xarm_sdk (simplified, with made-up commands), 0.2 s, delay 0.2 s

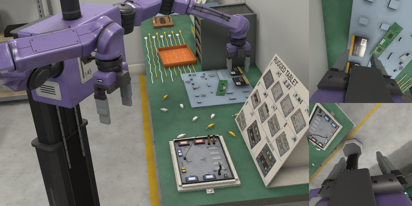R 370 -248 333, 0 0 -100, 0 -100 0, 94. L 383 654 75, 0 -1 -100, -81 -59 0, 68. Base. Camera 1003 -1065 882, -47 75 -46, 87 49 -8
right.set_servo_cartesian([369.6, -247.7, 333.2, -179.9, -0.1, 0.1])
right.set_gripper_position(850)
left.set_servo_cartesian([382.6, 654.0, 74.6, 179.8, -0.2, -54.2])
left.set_gripper_position(617)
base.move(0.0, 0.0, 0.0)

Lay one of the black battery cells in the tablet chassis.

right.set_servo_cartesian([369.6, -248.5, 333.0, -179.9, -0.1, 0.1])
left.set_servo_cartesian([383.5, 667.8, 66.3, 180.2, 0.0, -56.4])
base.move(0.0, 0.1, 0.0)
